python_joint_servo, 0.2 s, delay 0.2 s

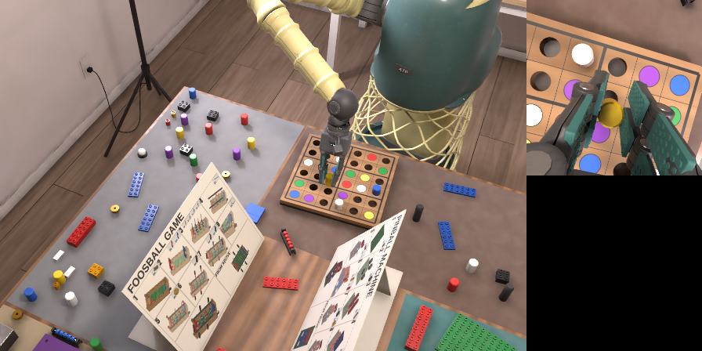R joints 120 26 61 111 -88 -59 68, 728 28 96, 32 10 -94, 26 -97 -1, 23. Torso joints 442. Base. Camera 1732 515 1373, -53 -38 -76, -58 81 -1
arm.servo_j([2.097, 0.452, 1.073, 1.934, -1.530, -1.027, 1.183])
arm.gripper.move(0.023)
torso.move(0.442)
base.move(0.000, 0.000, 0.000)

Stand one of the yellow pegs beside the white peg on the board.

arm.servo_j([2.061, 0.439, 1.061, 1.921, -1.570, -1.008, 1.199])
arm.gripper.move(0.016)
torso.move(0.444)
